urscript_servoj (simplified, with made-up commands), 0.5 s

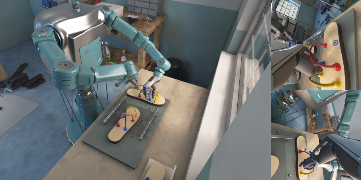R joints 96 34 -102 96 122 -45 -91, 474 -32 175, 33 26 -91, -61 79 0, 0, tips 16 37 124, 16 58 126, 6 45 63. L joints 67 16 -69 58 102 -66 -108, 546 20 68, 30 -27 -91, 60 80 -4, 10, tips 15 -29 124, 15 -65 126, 7 -43 74. Torso joints 296. Base. Camera 806 -745 817, -33 68 -65, 89 46 3
right: servoj([1.6727, 0.5874, -1.7770, 1.6746, 2.1230, -0.7893, -1.5853])
right: rq_move(255)
right: set_thumb([0.016, 0.037, 0.124])
right: set_index([0.016, 0.058, 0.126])
right: set_middle([0.006, 0.045, 0.063])
left: servoj([1.1746, 0.2802, -1.2067, 1.0113, 1.7873, -1.1465, -1.8909])
left: rq_move(229)
left: set_thumb([0.015, -0.029, 0.124])
left: set_index([0.015, -0.065, 0.126])
left: set_middle([0.007, -0.043, 0.074])
set_torso([0.296])
set_base([0.000, 0.000, 0.0000])

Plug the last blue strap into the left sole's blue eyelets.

right: servoj([1.6659, 0.5956, -1.7812, 1.6855, 2.1150, -0.7810, -1.5856])
right: set_thumb([0.016, 0.045, 0.121])
right: set_index([0.017, 0.051, 0.123])
left: servoj([1.1881, 0.3462, -1.1985, 1.1392, 1.7750, -1.1475, -1.7945])
left: rq_move(231)
left: set_thumb([0.015, -0.029, 0.125])
set_base([0.000, 0.000, -0.0001])
